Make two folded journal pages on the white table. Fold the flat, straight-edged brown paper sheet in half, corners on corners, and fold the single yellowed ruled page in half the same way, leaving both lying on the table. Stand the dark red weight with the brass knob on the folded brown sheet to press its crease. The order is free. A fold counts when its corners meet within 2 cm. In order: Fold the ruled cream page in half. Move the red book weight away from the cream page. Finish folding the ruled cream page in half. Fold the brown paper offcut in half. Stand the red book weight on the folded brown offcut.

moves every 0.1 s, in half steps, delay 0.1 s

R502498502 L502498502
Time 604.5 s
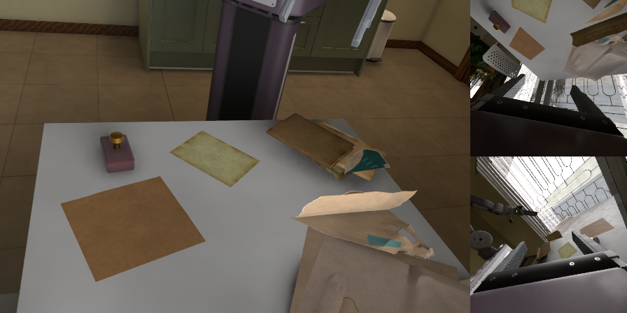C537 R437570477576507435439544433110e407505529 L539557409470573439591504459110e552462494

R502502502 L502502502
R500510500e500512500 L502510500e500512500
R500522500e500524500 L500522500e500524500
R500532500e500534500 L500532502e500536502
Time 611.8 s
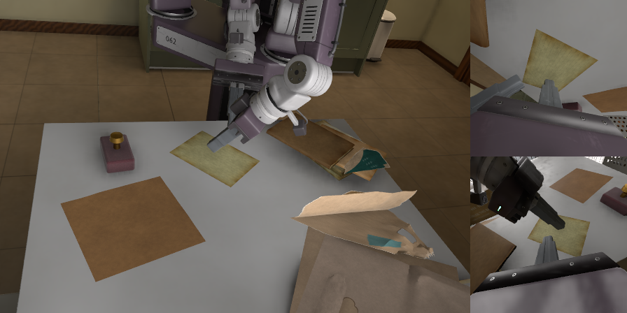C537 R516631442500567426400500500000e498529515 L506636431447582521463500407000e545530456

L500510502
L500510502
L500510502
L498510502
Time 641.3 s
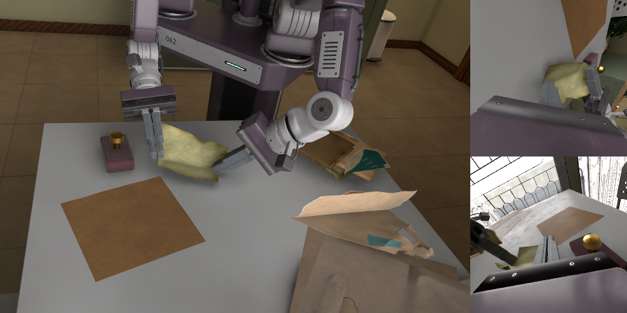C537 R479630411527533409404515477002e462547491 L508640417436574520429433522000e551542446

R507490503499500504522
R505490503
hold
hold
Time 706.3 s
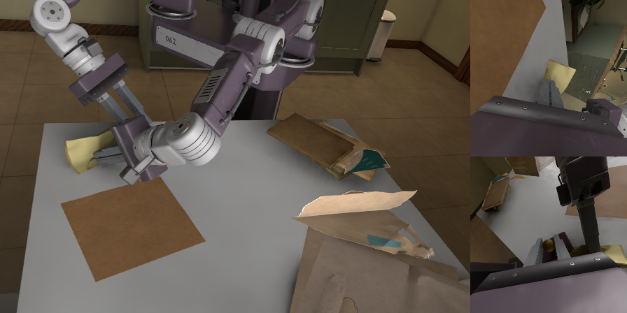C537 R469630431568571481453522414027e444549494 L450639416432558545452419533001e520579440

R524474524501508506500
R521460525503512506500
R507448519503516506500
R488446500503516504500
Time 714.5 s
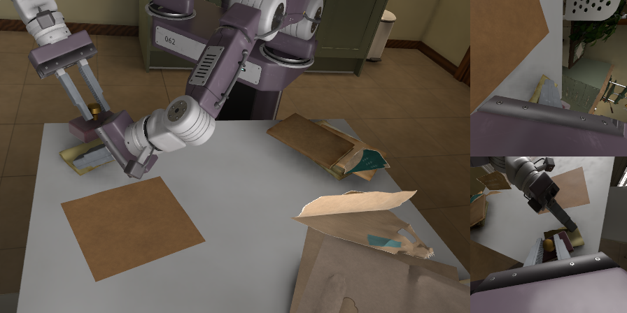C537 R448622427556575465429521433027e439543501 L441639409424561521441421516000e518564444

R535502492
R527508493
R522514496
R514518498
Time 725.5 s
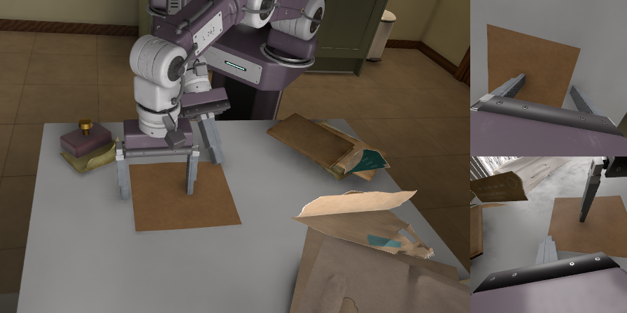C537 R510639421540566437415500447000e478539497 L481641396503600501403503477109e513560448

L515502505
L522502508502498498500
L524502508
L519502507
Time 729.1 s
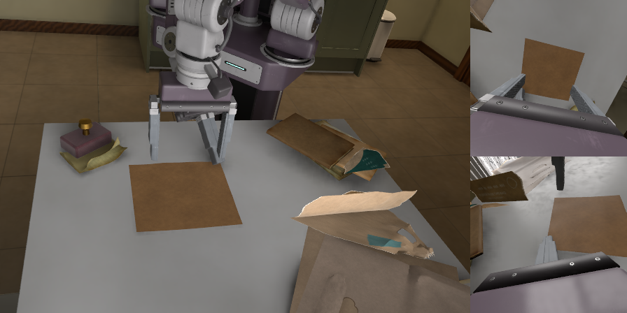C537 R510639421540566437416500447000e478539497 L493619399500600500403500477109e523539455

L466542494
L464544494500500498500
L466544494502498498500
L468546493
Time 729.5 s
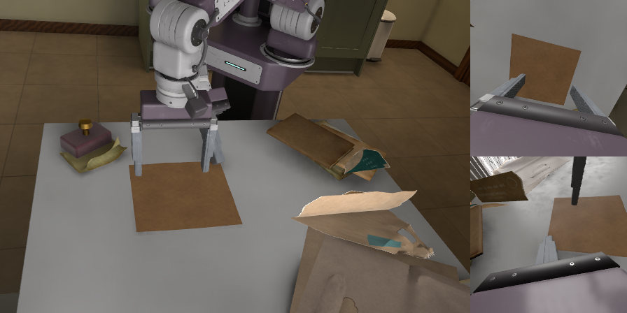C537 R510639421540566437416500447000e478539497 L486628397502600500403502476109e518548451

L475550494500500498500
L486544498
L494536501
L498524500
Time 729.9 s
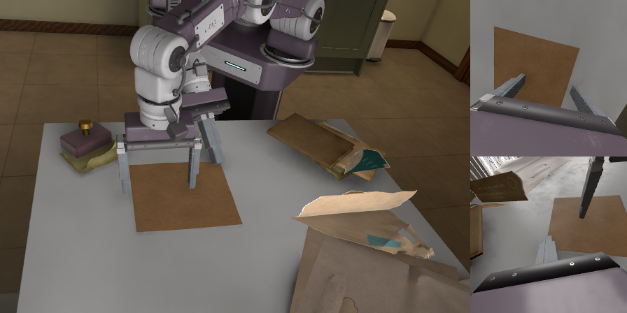C537 R510639421540566437416500446000e478539497 L482638396504600501403504476109e513558449

L498516500
hold
L500502502
hold
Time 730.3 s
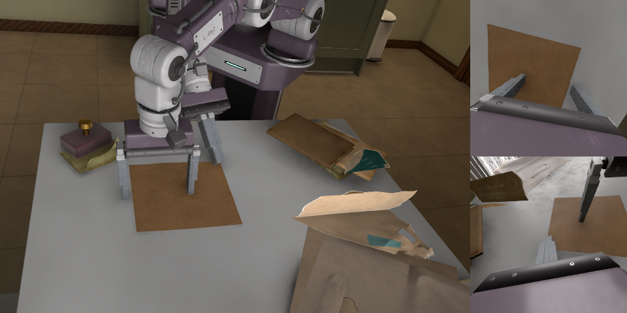C537 R510639422540566437416500447000e478539497 L482641396503600501403503476109e513560448

hold
L507502503
L511502504
L515502505
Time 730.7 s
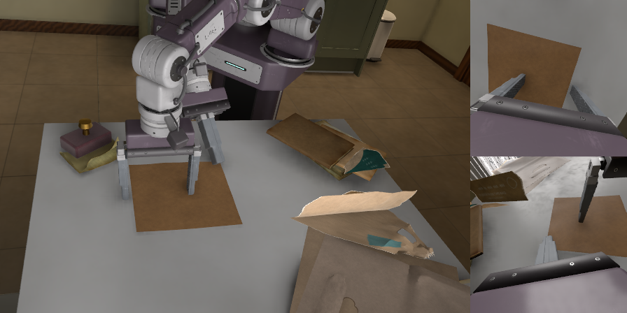C537 R510639421540566437416500446000e478539496 L482641396502600501403502476110e513559448

L517500505
hold
L509500503
L505496503
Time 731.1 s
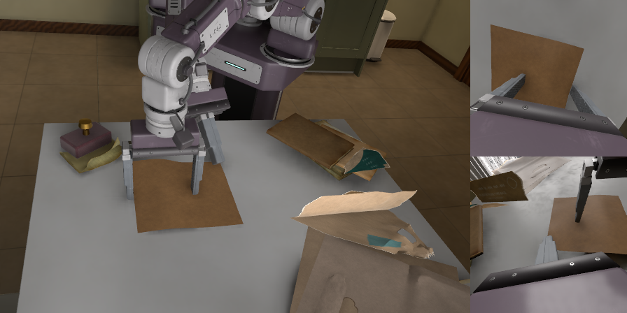C537 R510639421540566437416500446000e478539497 L484641397502600501403502476110e514556449

L505488503
L503480504
L502476502
L502474502
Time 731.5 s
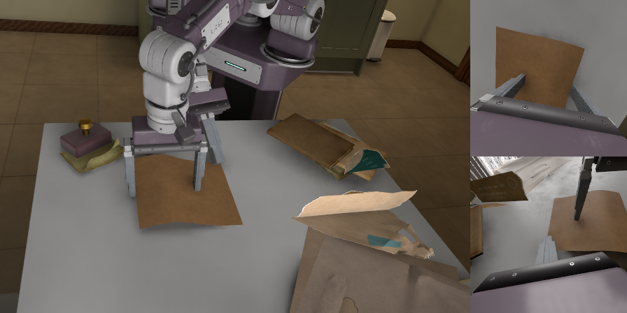C537 R510639421540566437416500446000e478539497 L485639397503600501403503476109e515555449

L505474503
L507474503
L509476503
L509480505
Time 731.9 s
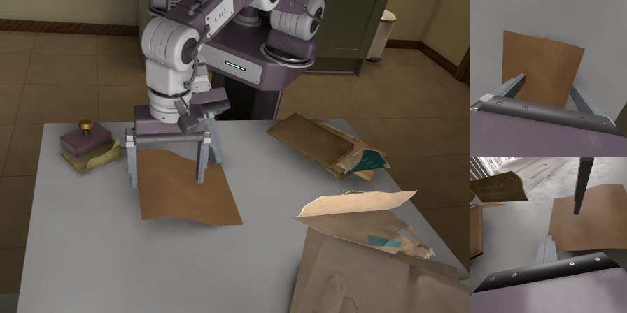C537 R510639421540566437416500446000e478539497 L486633397503600501403503476109e516552450

L507484505
L505488503
hold
hold
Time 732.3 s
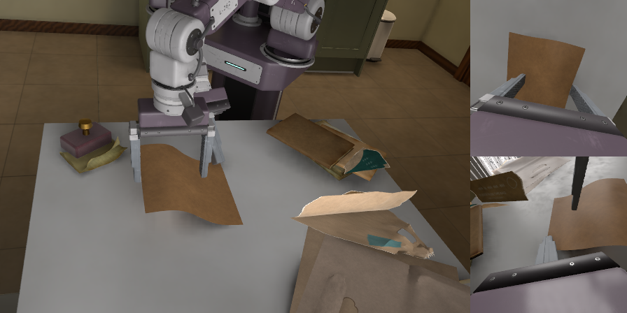C537 R510639421540566437416500446000e478539497 L487631397503600501403503476109e517550451

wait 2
L498494500
L498490500
L498490500
hold
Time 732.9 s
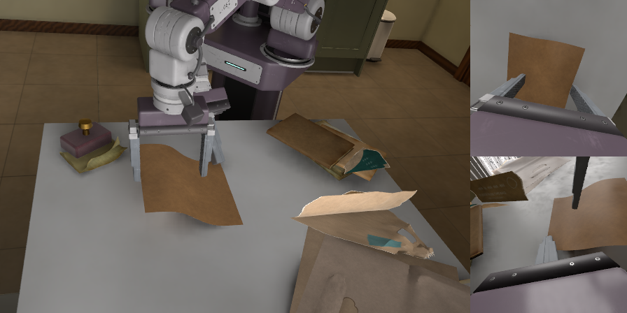C537 R510639421540566437416500446000e478539497 L487630397503600501403503476109e517550451

hold
hold
hold
L486504498500500500480
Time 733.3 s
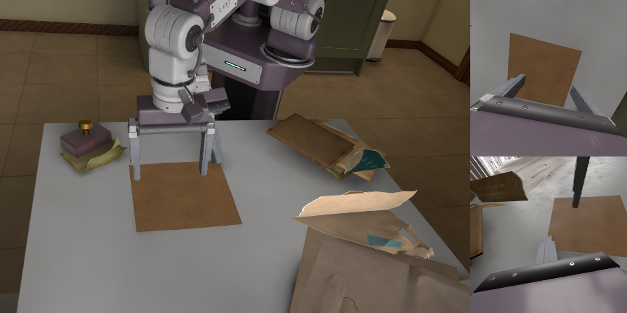C537 R510639421540566437416500446000e478539497 L487629397503600501403504476109e516550451

L469510495500500500465
L462518492
L464524492
L475530496
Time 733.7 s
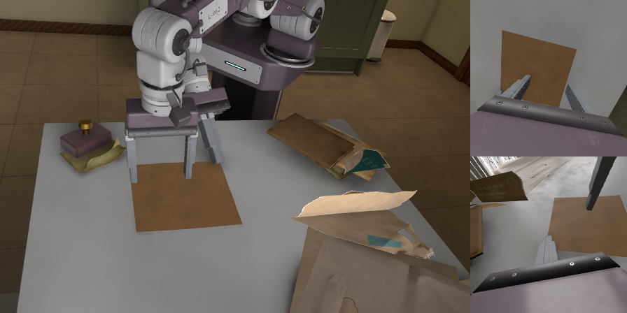C537 R510639421540566437416500446000e478539497 L482631396504600501403504476074e513558449

L486532498
L494530499
L498526500
L500520502
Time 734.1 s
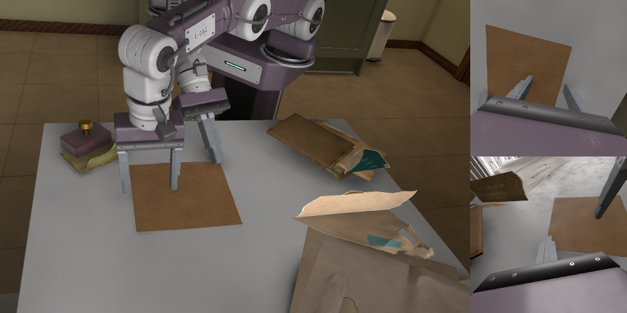C537 R510639421540566437416500446000e478539497 L478638395504600501403504476074e511567447

L502514502
L504506501
L509504505
L513502504
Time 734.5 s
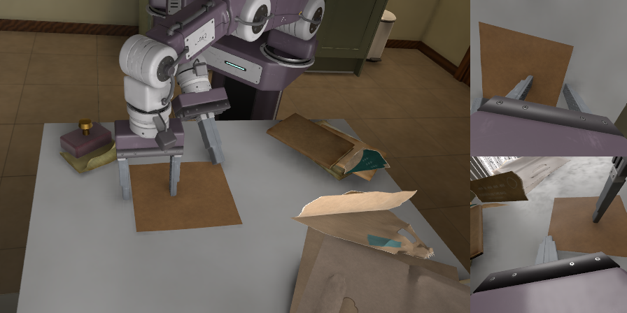C537 R510639422540566437416500446000e478539497 L478641395503600501403503476075e511566447

L515502505
L513504504500500500500
L511504504
hold
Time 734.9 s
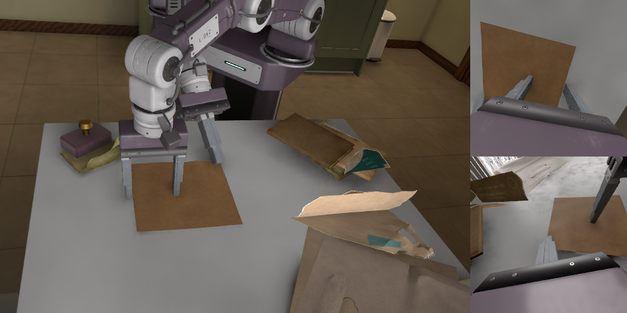C537 R510639422540566437416500446000e478539497 L479641395502600500403502476075e512562448

hold
hold
hold
hold
L507502503501500494500
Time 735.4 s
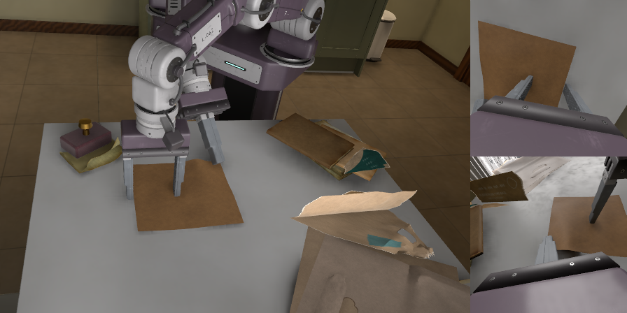C537 R510639422540566437416500446000e478539497 L480641396501600500403501476075e513561448

L507500503
L506500501500502498500
L504498501499502504500
L505492503498500511500
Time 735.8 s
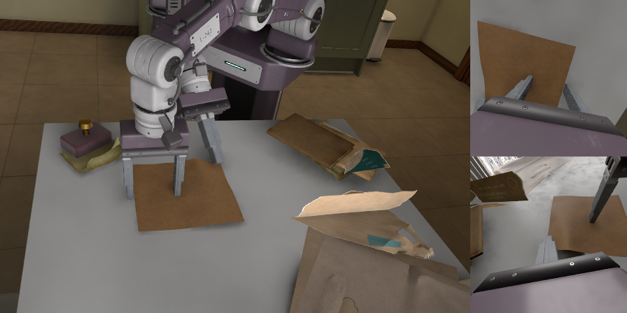C537 R510639422540566437416500446000e478539497 L480641396502600500403502476075e512561448

L505486503495500517500
L503484504495500519500
L504482501497500517500
L504480501498500513500
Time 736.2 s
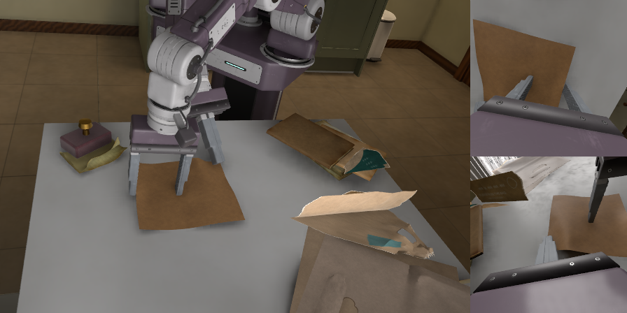C537 R510639422540566437416500446000e478539497 L481639396491600498403491477074e517551450

L507476505500500500500
L511472506502500487500
L513474506505500481500
L517478503504500479500
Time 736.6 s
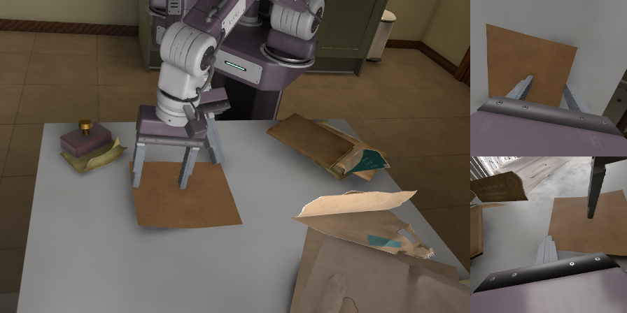C537 R510639422540566437416500446000e478539497 L482635396490599497403490477074e519547451

L517484503504500479500
L513490506503500483500
L507494505
hold
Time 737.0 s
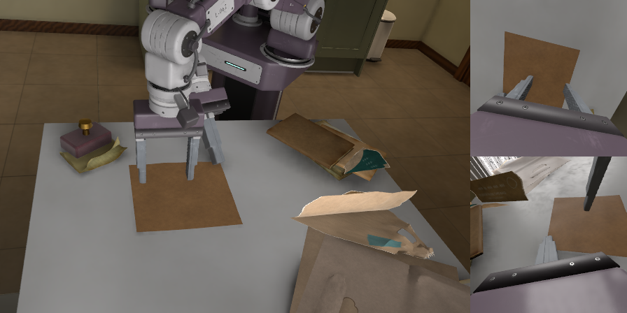C537 R510639422540566437416500446000e478539497 L485631397504600501403504476074e515552450

hold
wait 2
L502502502500500500520
L502504502500498500535
L496508501
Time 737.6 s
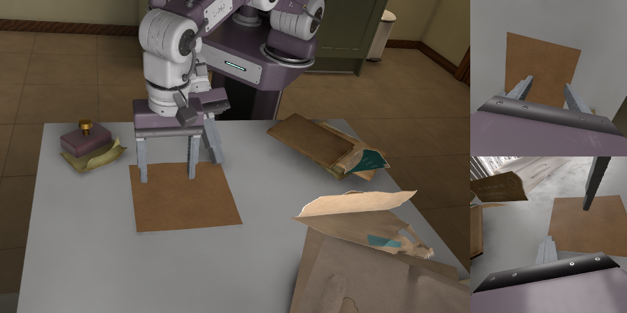C537 R510639421540566437416500446000e478539497 L486631397505600501403505477074e515553450

L489512498500500502500
L481518497
L479526498
L486528498
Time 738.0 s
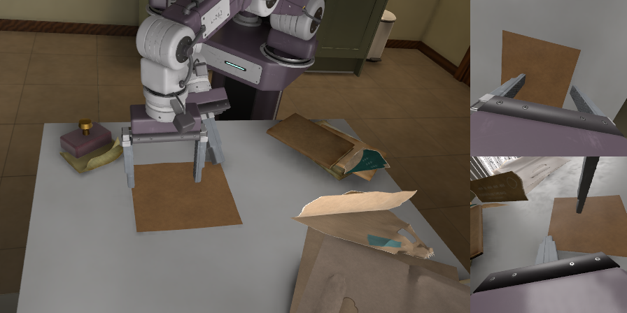C537 R510639421540566437416500446000e478539497 L484634396504600501403504476109e514556449

L494528499
L498524500
L500518502
L507510503
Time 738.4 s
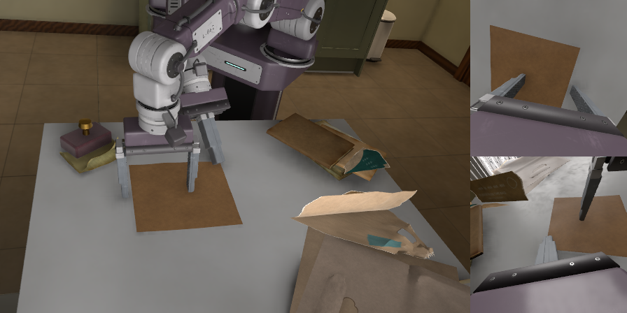C537 R510639421540566437416500446000e478539497 L482640396504600501403504476109e513561448

L515504505
L521504506
L524502508
L521502506
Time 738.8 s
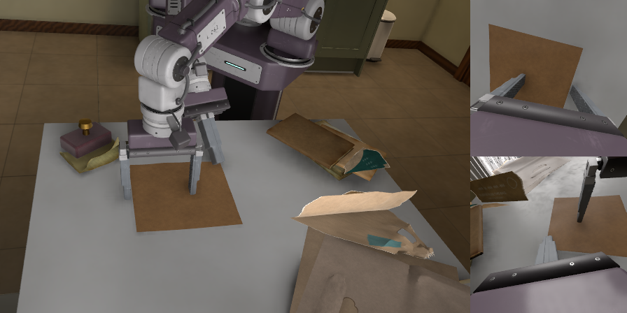C537 R510639422540566437416500446000e478539497 L483641396502600501403503476110e514557448

L517500505
L515486504
L513470504
L509462505
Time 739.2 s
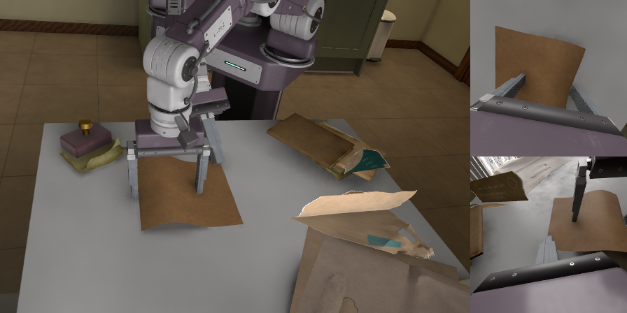C537 R510639421540566437416500446000e478539497 L486640397503600501403503476109e516554449

L507464505500498498500
L503472508500488500500
L500480512500480500500
L500490510493484497500
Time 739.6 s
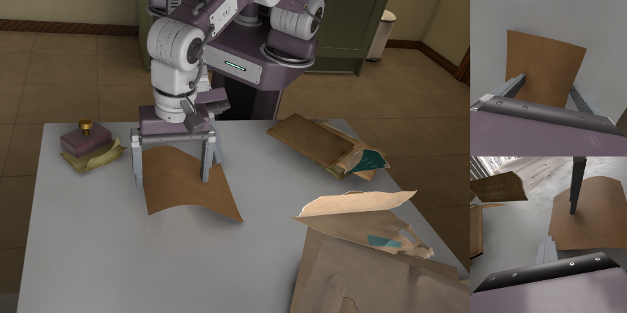C537 R510639422540566437416500446000e478539497 L488633398504600501404504473109e517550451

L499496504483494495500
L500500502476500492500
L500500502472500489500
L500502502472500489500
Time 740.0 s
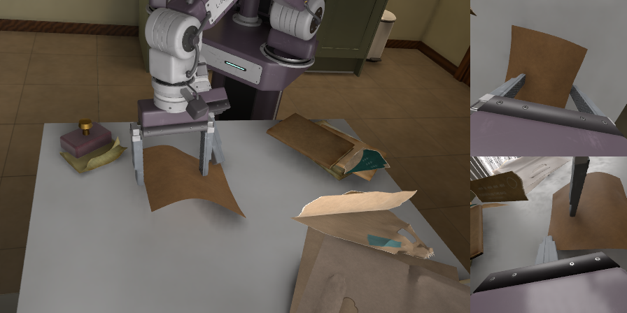C537 R510639422540566437416500446000e478539497 L488632399507599491406504466109e516544455

L498502502472500491500
L498500500474500492500
L498498500479500494500
L500500502487500496500
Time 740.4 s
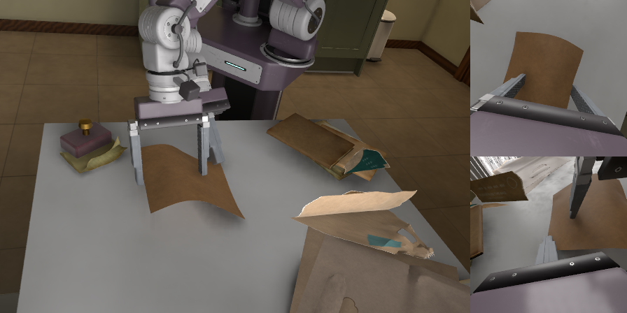C537 R510639422540566437416500446000e478539497 L488633399514595471407503465109e513538462

hold
hold
hold
L501496496500512498500
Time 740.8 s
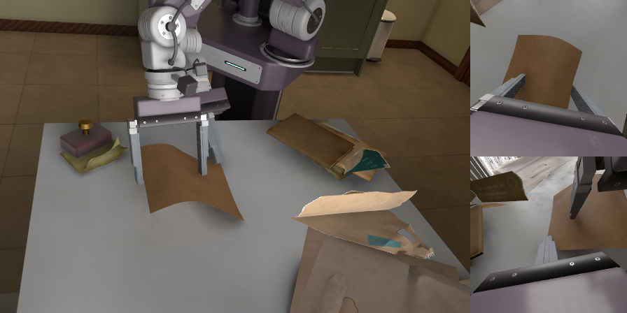C537 R510639422540566437416500446000e478539497 L488633399516593466407503464109e513537463

L504494489500524498500
L504494487500530500500
L502496489502528502500
L501498494511516502500
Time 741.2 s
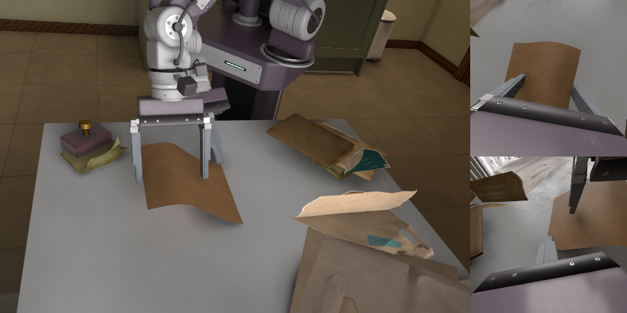C537 R510639422540566437416500446000e478539497 L488633397512593464403504478109e514536463

L502500498521506502500
L500500500527500503500
L500500502529500503500
L501500504531500503500
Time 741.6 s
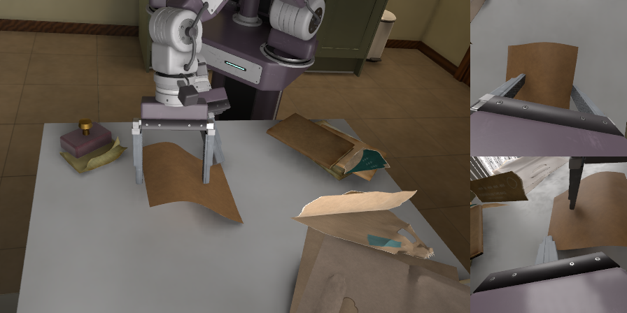C537 R510639422540566437416500446000e478539497 L488633396507597476401504486109e516539459

L501500504531498505500
L499500506525494504500
L499498508517490503500
L500498510509486503500
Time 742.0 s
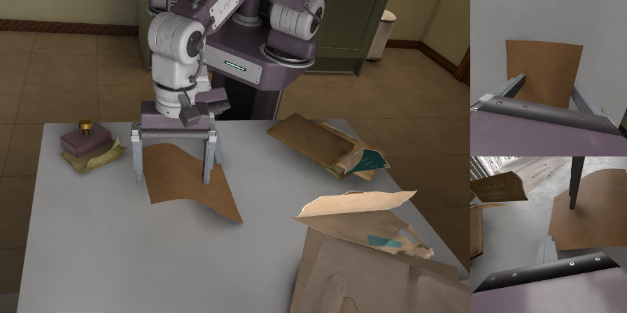C537 R510639421540566437416500446000e478539497 L488633397505600497401504485109e517548452

L499498508502486502500
L499500504500492500500
hold
hold
